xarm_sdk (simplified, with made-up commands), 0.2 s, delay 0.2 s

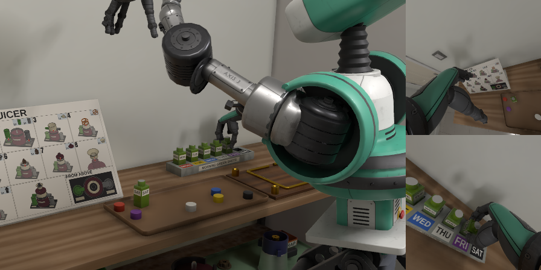R 605 -594 60, 0 -1 -100, 94 -33 1, 30, tips 15 25 124, 24 69 125, 6 69 125, -10 42 56, -22 42 51. L 596 -13 494, 0 0 -100, -100 0 0, 96, tips 15 12 123, 21 -106 124, 4 -106 125, -13 -107 122, -28 -104 102. Base. Camera -231 1146 637, 46 -85 -27, -87 -48 4
right.set_servo_cartesian([605.2, -594.3, 59.8, 179.6, 0.5, 70.5])
right.set_gripper_position(262)
right.move_thumb(14.7, 24.8, 124.0)
right.move_index(24.0, 69.3, 125.2)
right.move_middle(6.3, 69.4, 125.0)
right.move_ring(-10.2, 41.6, 56.2)
right.move_little(-21.9, 41.8, 50.7)
left.set_servo_cartesian([595.7, -12.6, 493.7, 179.8, -0.1, -90.0])
left.set_gripper_position(850)
left.move_thumb(15.1, 12.0, 123.1)
left.move_index(21.1, -105.7, 124.2)
left.move_middle(4.0, -106.2, 125.3)
left.move_ring(-12.5, -106.9, 121.5)
left.move_little(-28.1, -104.4, 102.2)
base.move(0.0, 0.0, 0.0)

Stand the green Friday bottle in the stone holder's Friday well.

right.set_servo_cartesian([605.4, -579.4, 88.9, 179.8, 0.5, 70.5])
right.set_gripper_position(399)
right.move_thumb(14.6, 15.9, 124.0)
right.move_index(24.1, 77.6, 125.1)
right.move_middle(6.3, 77.6, 125.0)
right.move_ring(-10.2, 39.6, 59.2)
right.move_little(-21.3, 41.4, 50.9)
left.set_servo_cartesian([596.3, -13.0, 493.3, 179.8, -0.1, -90.0])
base.move(0.1, 0.1, 0.0)
